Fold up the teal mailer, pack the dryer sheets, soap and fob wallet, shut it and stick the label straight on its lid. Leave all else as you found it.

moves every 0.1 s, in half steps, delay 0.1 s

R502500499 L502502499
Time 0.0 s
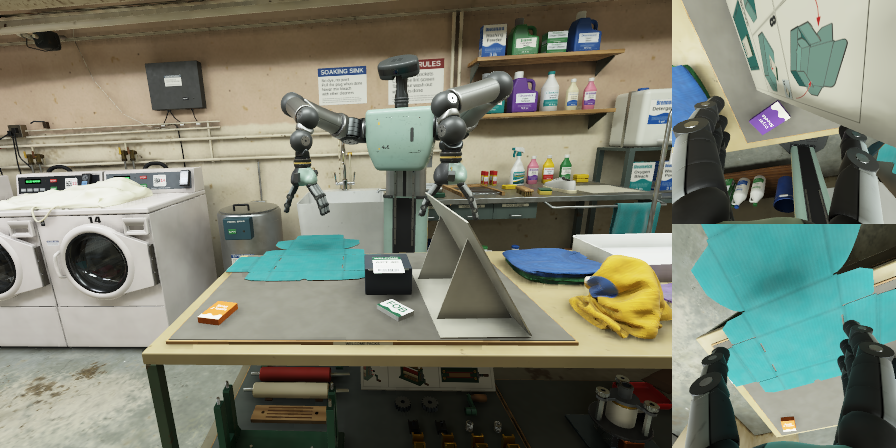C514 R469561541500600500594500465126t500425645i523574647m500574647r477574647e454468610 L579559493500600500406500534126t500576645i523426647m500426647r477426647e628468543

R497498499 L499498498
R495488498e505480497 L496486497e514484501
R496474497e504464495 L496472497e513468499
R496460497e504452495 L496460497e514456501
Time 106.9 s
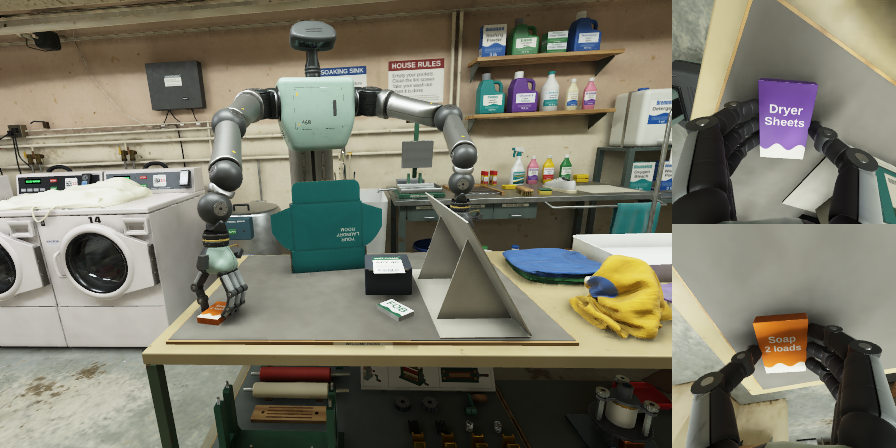C514 R424597433496599485596500473050t500465645i523533646m500533646r477533647e422490509 L594597510500600500535500406053t500536645i523466647m500465646r477465646e605490571

R502478501500502500500 L503424497
R503450505 L502410499
R506420510 L502440501
R507408512 L502482499
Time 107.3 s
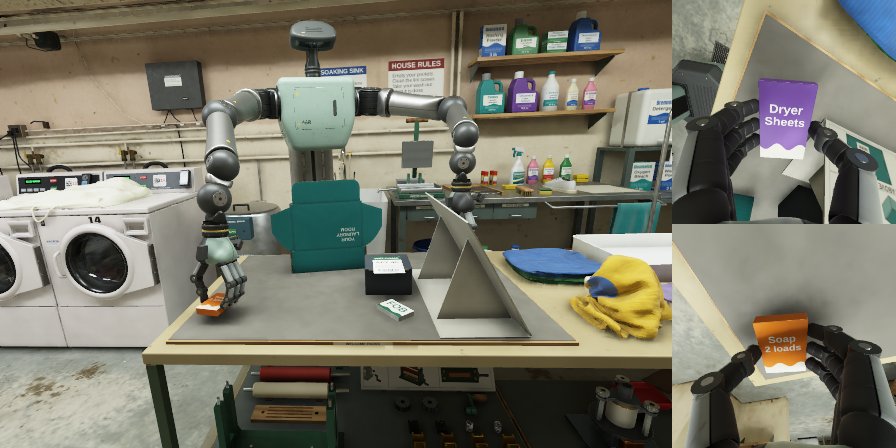C514 R424589434496599485596500472050t500465645i523533646m500533646r477533647e417484508 L594580509500600499535499406053t500536645i523466647m500466646r477466646e609483574

R506440508
R506482502
hold
hold
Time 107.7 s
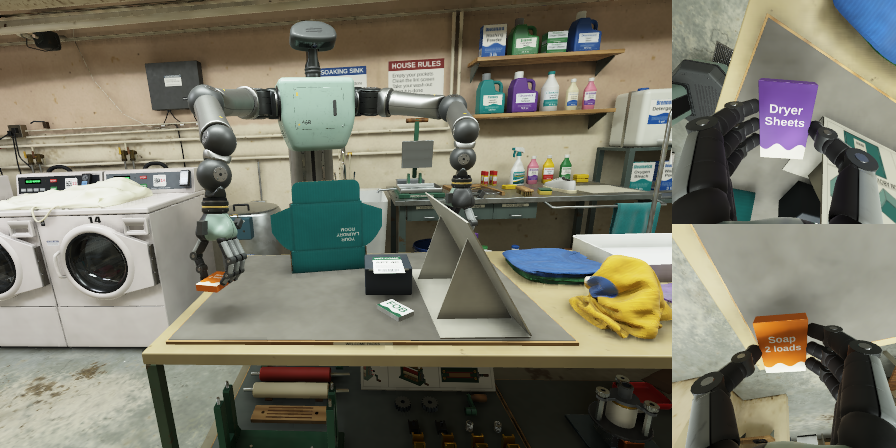C514 R425578435496599485596500473050t500465645i523533646m500533646r477533647e408474508 L594580510500600500535500406053t500536645i523466647m500466646r477466646e610482574

hold
hold
R503504497 L504506499
R506506493 L507508496
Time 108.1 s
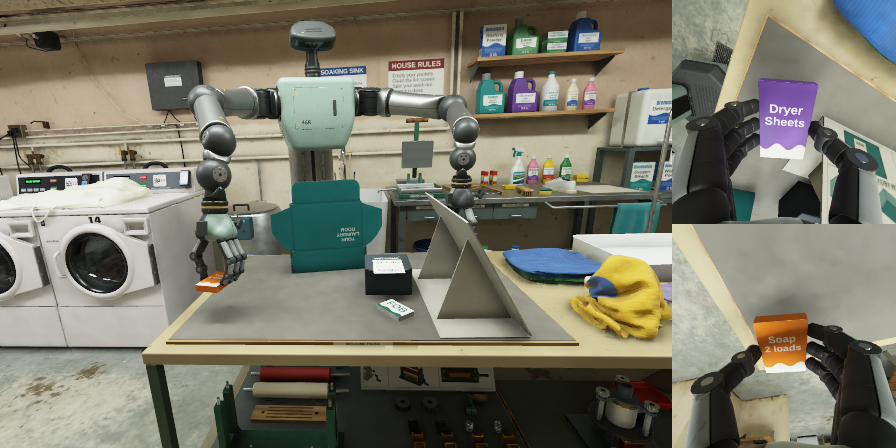C514 R425578435496599485596500473050t500465645i523533646m500533646r477533647e408474508 L594580510500600500535500406053t500536645i523466647m500466646r477466646e610482574

R508508494 L508510494
hold
hold
L502504499
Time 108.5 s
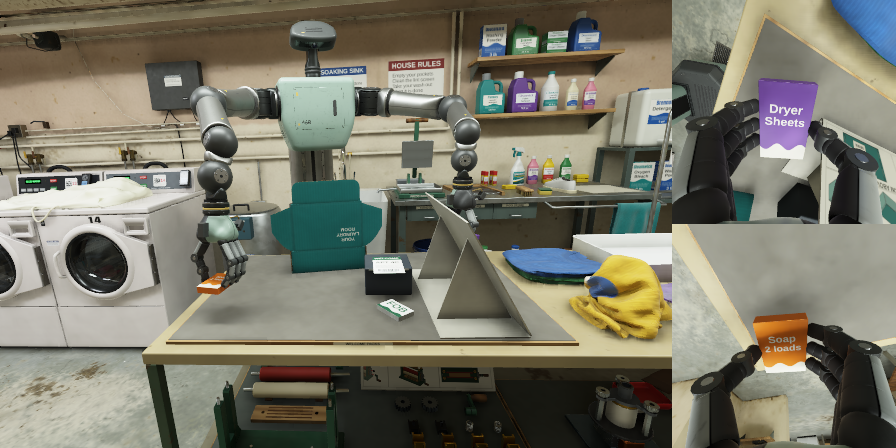C514 R426579435496599485596500473050t500465645i523533646m500533646r477533647e410475507 L595581509500600500535500406053t500536645i523466647m500466646r477466646e609482574

hold
L496494501500494500500
R503502497 L475462508500478500500e509472505
L451440514500460500500e511450505
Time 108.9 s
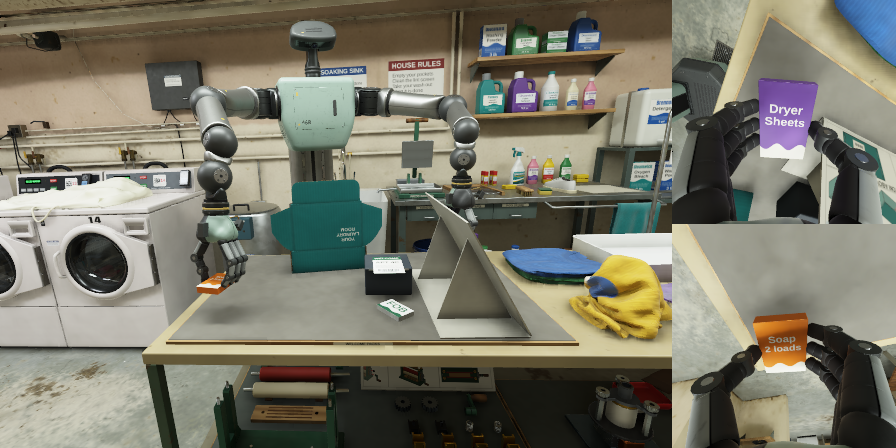C514 R426579435496599485596500472050t500465645i523533646m500533646r477533647e410475507 L593579510500600500539500408053t500536645i523466647m500466646r477466646e610482574

L429448518502448501500e499448487
L408470517501444502500e486450474
L388486509501446502500e469464452
L374494505502452501500e453478438
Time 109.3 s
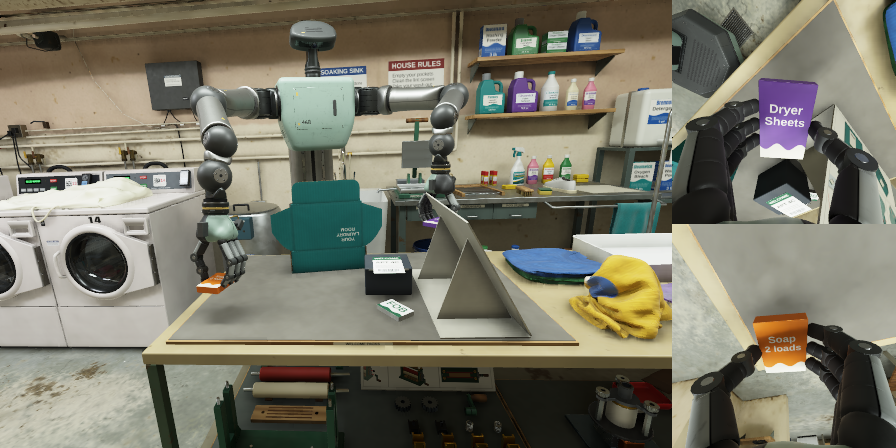C514 R426579435496599485596500473050t500465645i523533646m500533646r477533647e410474507 L576568513500600499570499429053t500536645i523466647m500466646r477466646e611472573

L373500503502456501500e442486431
L380500501499456502500e438492431
Re481500503 L382504501499456502500e428490431
L384504500502458501500e416494428
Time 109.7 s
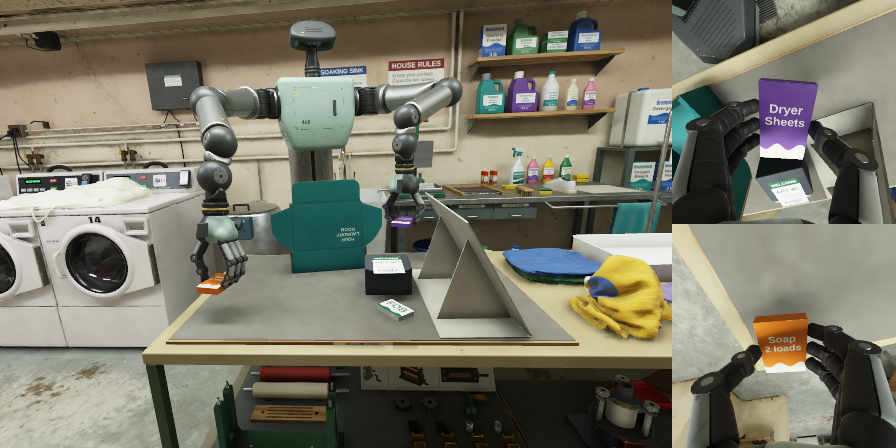C514 R426579435496599485596500473050t500465645i523533646m500533646r477533647e410475507 L548567514500600499590499456053t500536645i523466647m500466646r477466646e601469562

L380508499502460501500e405502429
L383512495501464502500e400496434
L382518491499468502500e392500440
L385522490499470502500
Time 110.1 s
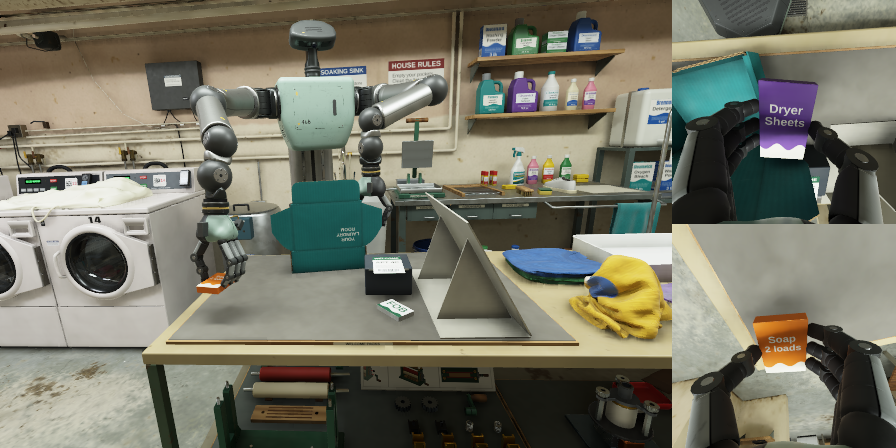C514 R426579435496599485596500473050t500465645i523533646m500533646r477533647e410474507 L521569514500600500599500483053t500536645i523466647m500466646r477466646e584468549

L382522491499472502500
L391524489500474500500
L409536492500478500500
L431548494499484502500
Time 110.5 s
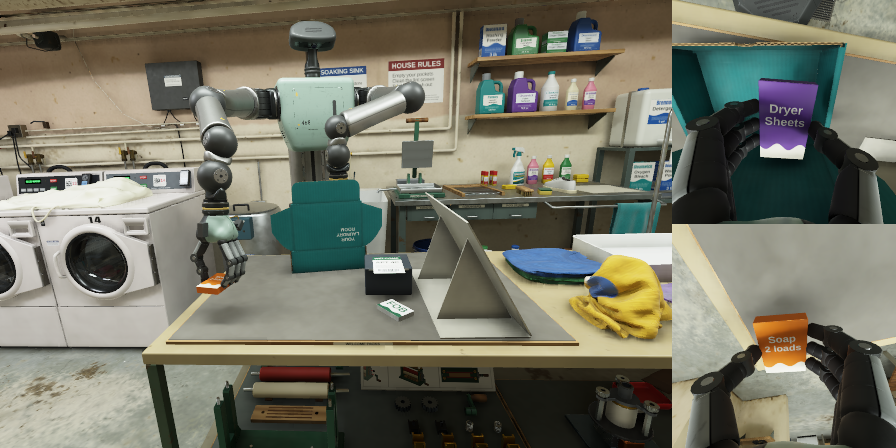C514 R426579435496599485596500473050t500465645i523533646m500533646r477533647e410474507 L496574512500600500600500504053t500536645i523466647m500466646r477466646e563474540

L464568494499492502500
L490582497e450544501
L502580499e460544504
L504572499e465546507
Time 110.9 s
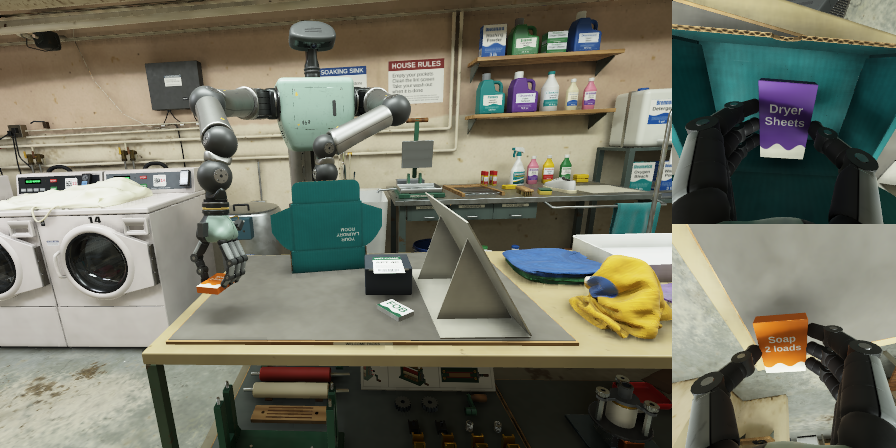C514 R426579435496599485596500473050t500465645i523533646m500533646r477533647e410474507 L489589511500600500600500509053t500536645i523466647m500466646r477466646e551483539

L504552499
L502532499t500494499i500504499m500504500r500504500
L502516499t500499500i500501500m500501500r500501500
Lt500501500i500499500m500499500r500499500
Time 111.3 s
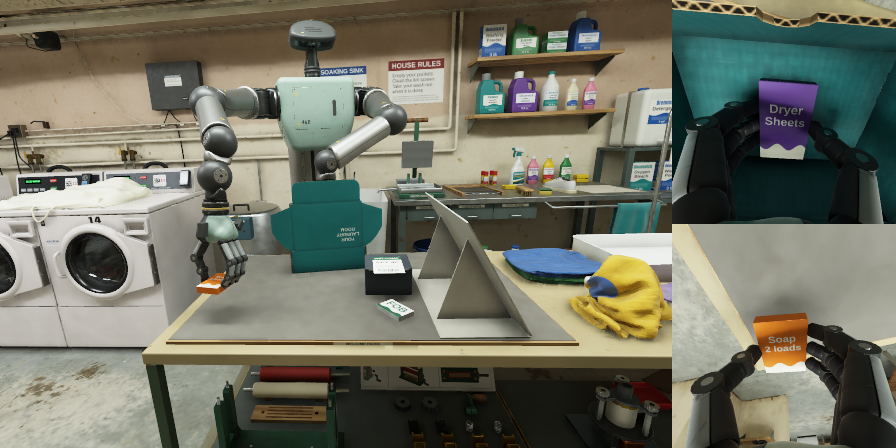C514 R426579435496599485596500473050t500465645i523533646m500533646r477533647e410474507 L489598511500600500600500509053t500537645i523466646m500466646r477466646e549491540

L504506499500498500500
Li500498500m500498500r500498500
Lt500501500
Lt500504500i500495500m500495500r500496500
Lt500508500i500491500m500492500r500492500
